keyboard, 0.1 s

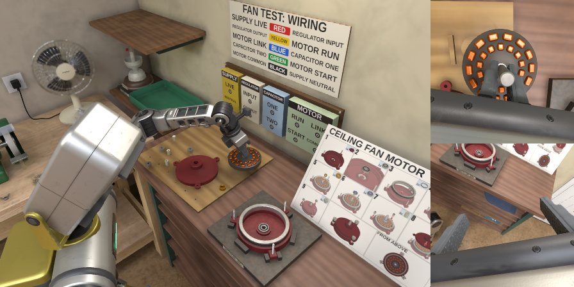R -59 569 249, 53 59 61, 85 -42 -33, 110. L 56 734 914, 33 93 18, 47 0 -88, 14. Base. Camera 831, -4 60 80, 100 7 0

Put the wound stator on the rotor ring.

L> d3 r4 s24 e2 x14
